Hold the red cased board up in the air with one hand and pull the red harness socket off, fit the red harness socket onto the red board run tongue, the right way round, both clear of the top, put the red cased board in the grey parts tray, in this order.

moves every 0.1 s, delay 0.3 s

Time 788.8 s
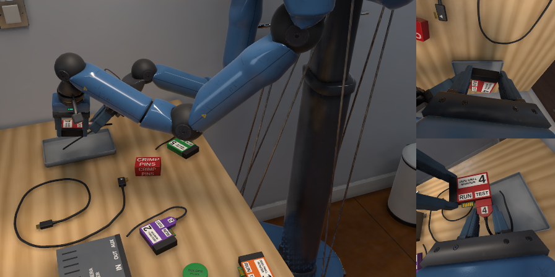C534 R412685535431565467473519594031e520677585 L404678516482596520404487477059e487653493

R514502503
R510498493
R506496483
R502495480
R499496482
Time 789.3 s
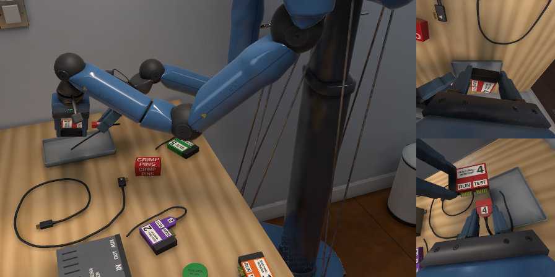C534 R418686536432565467473519594031e525677588 L403678516481596519404486476059e487653493

R496497488
R495498495
R496498499
hold
hold
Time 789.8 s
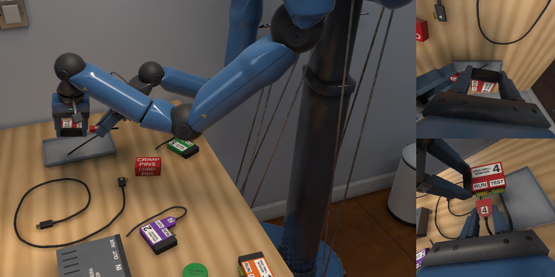C534 R418684528432565467473519594031e522677585 L403678516481596519404486476059e487653493

hold
hold
hold
hold
hold
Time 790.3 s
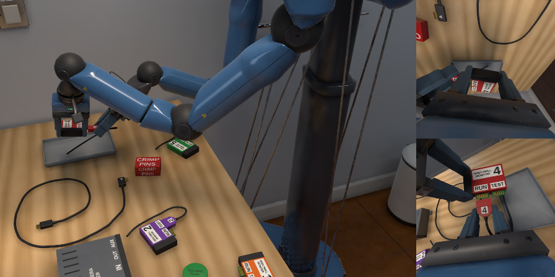C534 R417684528432565467473519594031e521677585 L403678516481596519404486476059e487653493

hold
R500499499
R498499499499501500500
R497499499
R496499499
R494499498500499501500
R492498498
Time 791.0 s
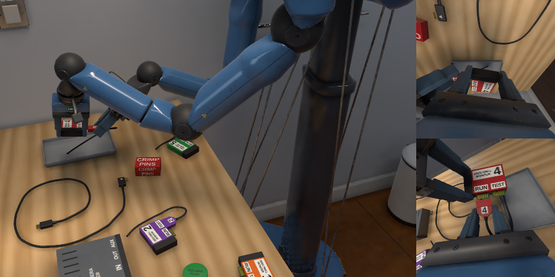C534 R417684527432565467473520594031e520677585 L403678516481596519404486476059e487653493

R491498498499499502500
R489498498499499502500
R489498498499499502500 L504501501500502498500
R488498497
R490498498499500502500
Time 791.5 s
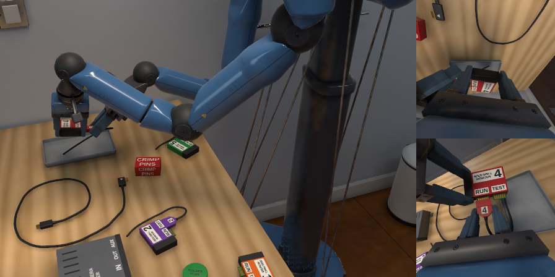C534 R414683527431564466472520594031e518676584 L402678516479596519404484475059e487653493

R494498499
R501499501501502500500
R507500502501503498500
R508500502501502498500
R507500502
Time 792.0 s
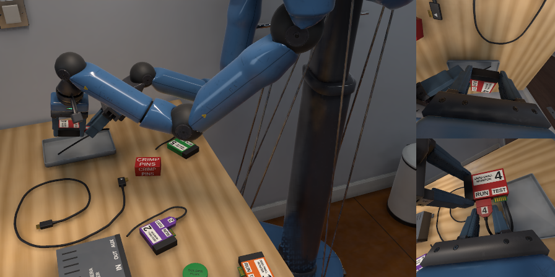C534 R412683526431563464470521593031e517676583 L401677515478596518405483474059e487653493

R503500501
R500500500500500500500
R499499500
hold
hold
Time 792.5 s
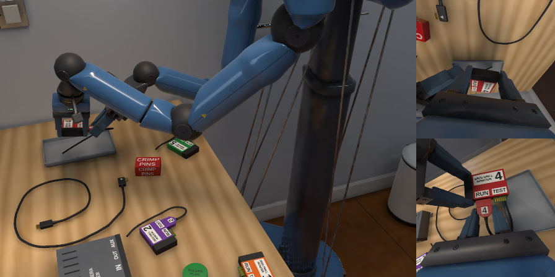C534 R415684527432565467474520594031e518676583 L404678516482596520404487477059e487653493

hold
hold
R501500500500500500517
hold
hold
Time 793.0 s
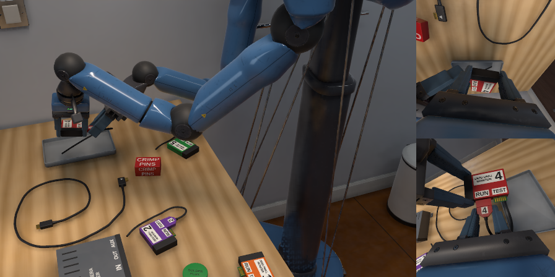C534 R414683527432565467473520594031e518676583 L403678516481596519404486477059e487653493

L500499500
R501499501
hold
R503497502
R509492504
R517483508
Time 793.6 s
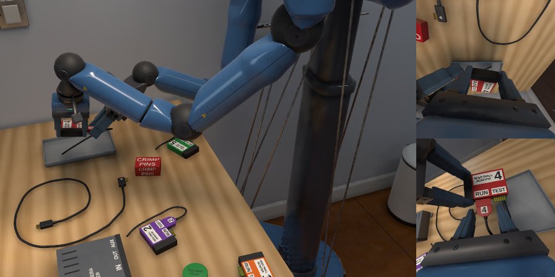C534 R414683527432565467473520594048e518676583 L403678516481596519404486477059e487653493

R527473513
R530472514
R524478511
R515486507
R506494503
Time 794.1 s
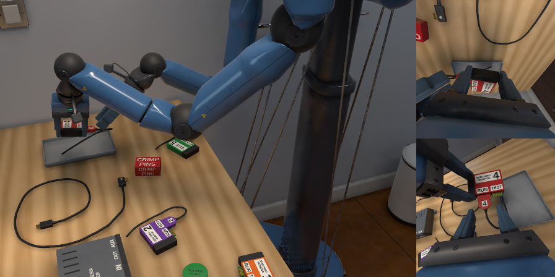C534 R422676530432565467473520594048e522677586 L403678516481596519404486477059e487653493

hold
hold
hold
L498501505502500500500
L495503512503499499500
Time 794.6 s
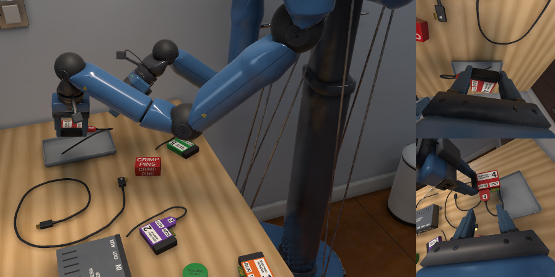C534 R429670534432565467473520594048e525677587 L403678516481596519404486477059e487653493

L491507522505497498500
L487510531508496498500
L484514536510496498500
L484516538510496498500
L485519534509496498500
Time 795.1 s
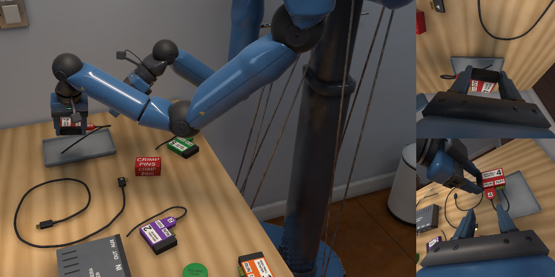C534 R429670534432565467473520594048e525677587 L401680521483596523404489474059e485651495

L488520529508497498500
L492515520506497499500
L495509511504498500500
L498505505
hold
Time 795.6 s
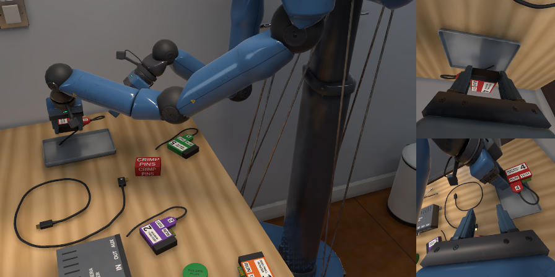C534 R429670534432565467473520594048e525677587 L393690540485592537406498467059e479643500

hold
hold
L500508499
L501518499
L502527496
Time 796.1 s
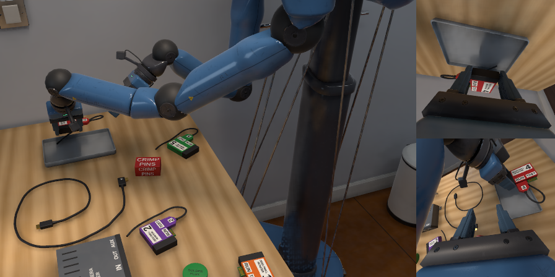C534 R429670534432565467473520594048e525677587 L392693543485590540406500465059e478642501

L503532493
L505529490
L505521488
L503513492
L501507497
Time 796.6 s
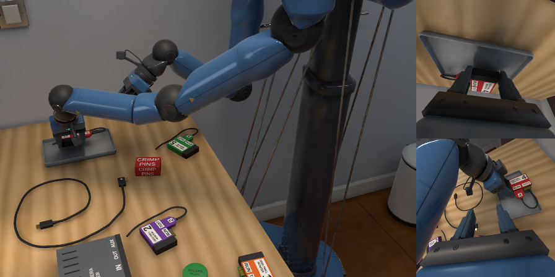C534 R429670534432565467473520594048e525677587 L393705541485590540406500465059e479643500

L501503499
hold
hold
hold
hold
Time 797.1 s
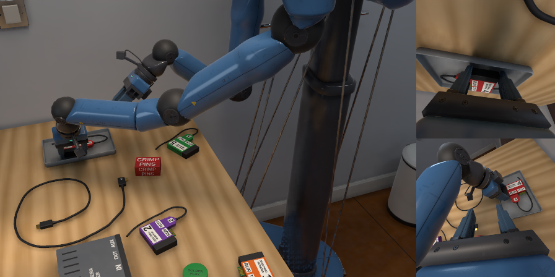C534 R429670534432565467473520594048e525677587 L394711538485590540406500465059e480645498

hold
hold
hold
hold
L500499500500500500519
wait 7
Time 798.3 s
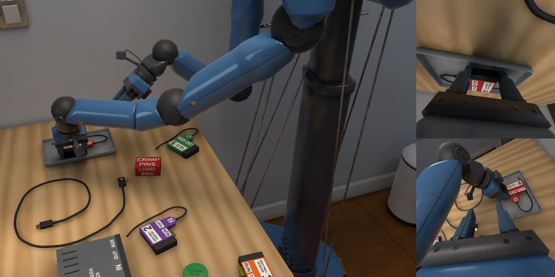C534 R429670534432565467473520594048e525677587 L394711538485591540406500465069e480645498

L501497499
L502493497
L503484493
L505473488
L506465484
L507462483
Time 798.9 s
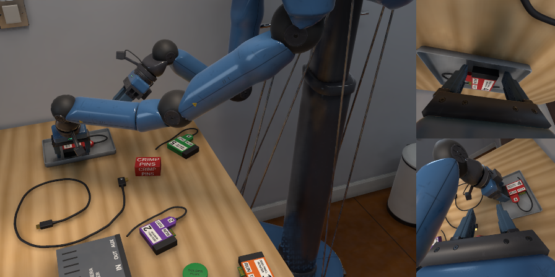C534 R429670534432565467473520594048e525677587 L394708537485590540406500465078e481646498

L506465485
L504476489
L502487495
L501495499
hold
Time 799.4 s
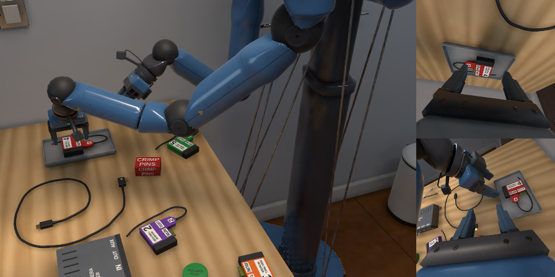C534 R429670534432565467473520594048e525677587 L397690529484590540406499465078e484650494

hold
hold
hold
hold
hold
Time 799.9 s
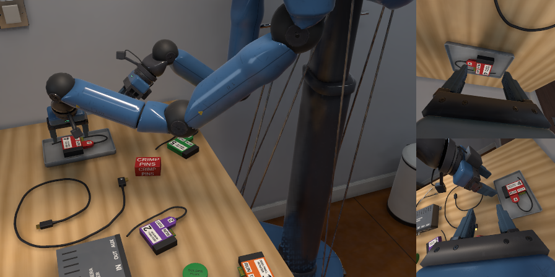C534 R429670534432565467473520594048e525677587 L397688528485590540406500465078e484650493

hold
hold
hold
hold
hold
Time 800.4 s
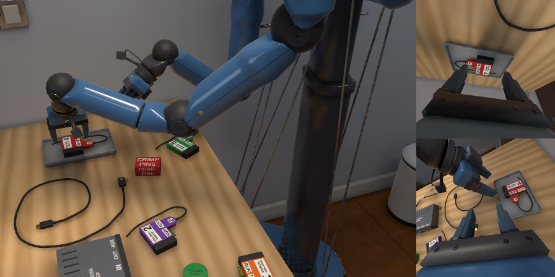C534 R429670534432565467473520594048e525677587 L397688528485590540406500465078e484650493

done
